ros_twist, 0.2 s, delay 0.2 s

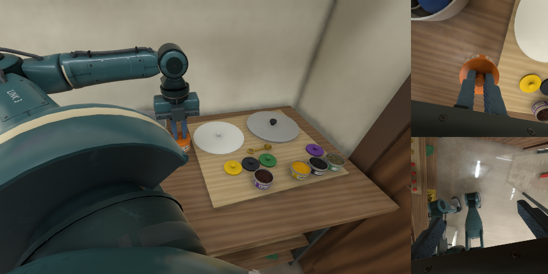R 338 -238 251, 0 0 -100, 1 -100 0, 110. L 251 453 141, -1 0 -100, 92 -39 -1, 14. Base. Head 55 40. Camera 77 70 483, 43 63 -65, 82 -57 0

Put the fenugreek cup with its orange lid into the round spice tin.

right_twist: {linear: {x: 0.000, y: 0.000, z: 0.000}, angular: {x: 0.00, y: 0.00, z: 0.00}}
right_gripper: {position: 0.110}
left_twist: {linear: {x: -0.114, y: 0.210, z: 0.016}, angular: {x: 0.00, y: 0.03, z: -0.04}}
left_gripper: {position: 0.000}
cmd_vel: {linear: {x: 0.000, y: 0.000}, angular: {z: 0.00}}
head: {pan: 0.00, tilt: 0.00}
